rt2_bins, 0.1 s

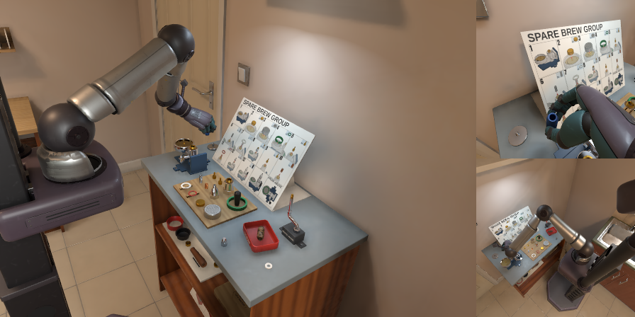R 613 302 150, 45 34 -83, 61 -79 1, 15, tips 15 29 125, 24 59 125, 6 59 125, -10 41 59, -22 40 53. Base. Camera -29 -757 713, 53 69 -49, 81 -58 6

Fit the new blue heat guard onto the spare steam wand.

0 122 111 134 130 128 129 254 128 128 128 128 128 128 128 128 128 128 128 128 128 128 128 128 128 128
